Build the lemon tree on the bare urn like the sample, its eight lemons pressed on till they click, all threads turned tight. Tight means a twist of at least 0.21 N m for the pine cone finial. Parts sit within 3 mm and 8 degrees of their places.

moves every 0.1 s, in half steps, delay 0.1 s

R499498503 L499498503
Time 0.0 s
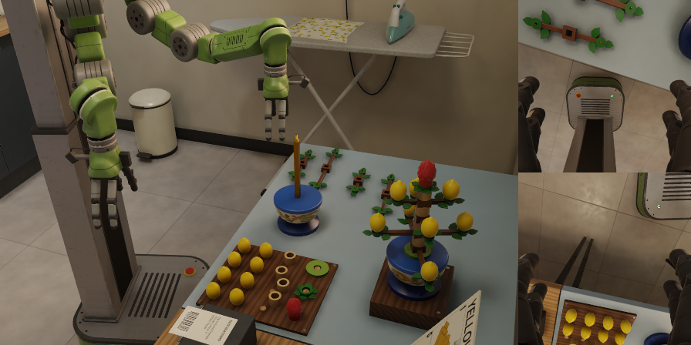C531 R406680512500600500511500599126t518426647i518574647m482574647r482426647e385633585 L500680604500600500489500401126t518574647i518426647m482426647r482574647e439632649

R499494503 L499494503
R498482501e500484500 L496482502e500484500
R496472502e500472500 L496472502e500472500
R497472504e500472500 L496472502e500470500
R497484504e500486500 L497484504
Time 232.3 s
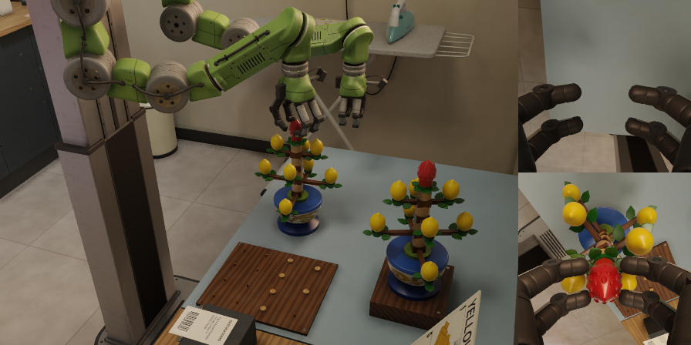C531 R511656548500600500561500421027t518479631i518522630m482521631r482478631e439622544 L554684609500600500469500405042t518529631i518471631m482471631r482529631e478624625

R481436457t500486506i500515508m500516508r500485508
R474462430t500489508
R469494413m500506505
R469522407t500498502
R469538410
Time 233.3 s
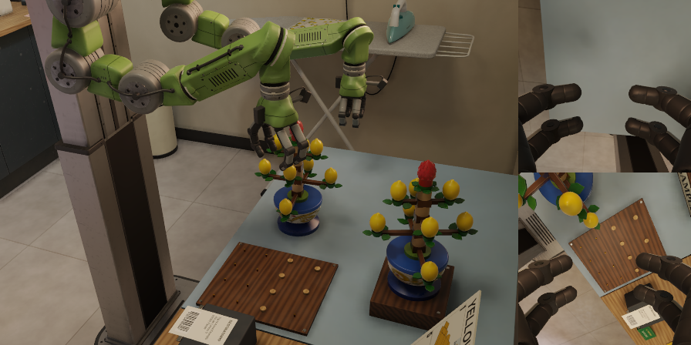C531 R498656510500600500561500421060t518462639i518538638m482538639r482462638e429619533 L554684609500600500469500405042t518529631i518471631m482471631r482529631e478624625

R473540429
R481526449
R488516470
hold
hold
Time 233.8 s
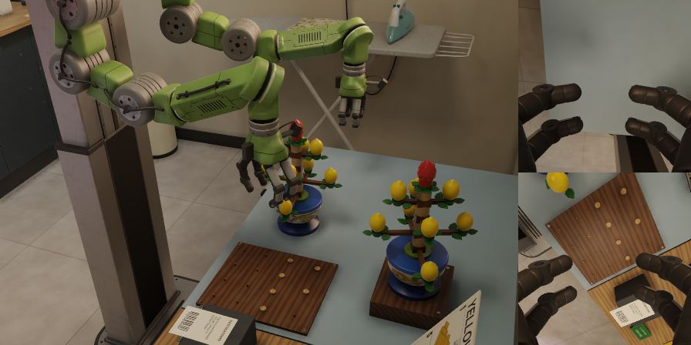C531 R493666494500600500561500421060t518462639i518538638m482538639r482462638e427624528 L553684609500600500469500405042t518529631i518471631m482471631r482529631e478624625

hold
hold
hold
hold
R499502501
hold
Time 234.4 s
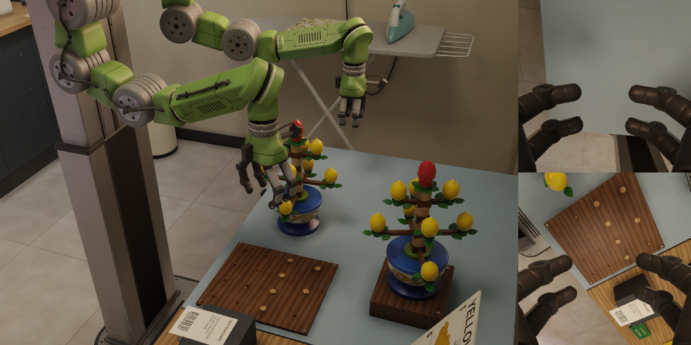C531 R493666494500600500561500421060t518462639i518538638m482538639r482462638e427624528 L554684609500600500469500405042t518529631i518471631m482471631r482529631e478624625

hold
hold
hold
hold
hold
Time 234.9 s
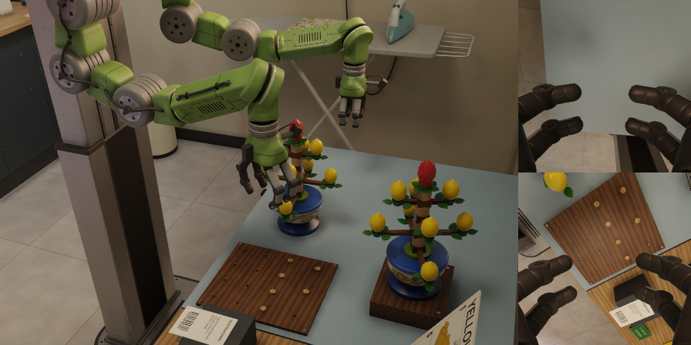C531 R493666494500600500561500421060t518462639i518538638m482538639r482462638e427624529 L554684609500600500469500405042t518529631i518471631m482471631r482529631e478624625

hold
hold
hold
hold
hold
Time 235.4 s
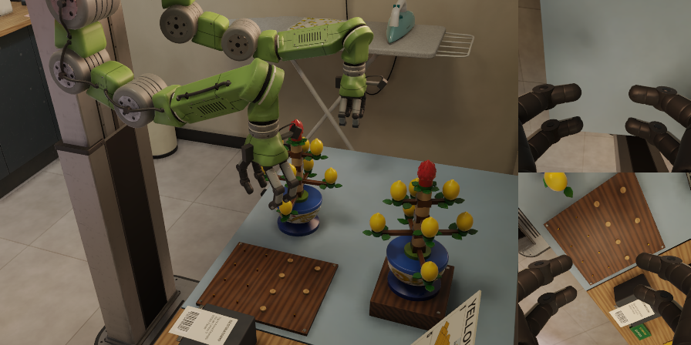C531 R493666494500600500561500421060t518462639i518538638m482538639r482462638e427624529 L554684609500600500469500405042t518529631i518471631m482471631r482529631e478624625

done
